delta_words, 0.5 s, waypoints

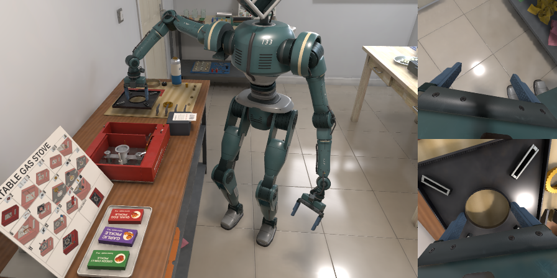R -409 751 1640, 0 100 0, 99 0 -10, 99. L 445 1150 1086, -41 84 -34, -61 2 79, 110. Base. Camera 1618, 0 53 85, 100 1 0

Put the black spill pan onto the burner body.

R left 22 up 53 near 98 tipaway 0 close 10 L right 0 B500500500
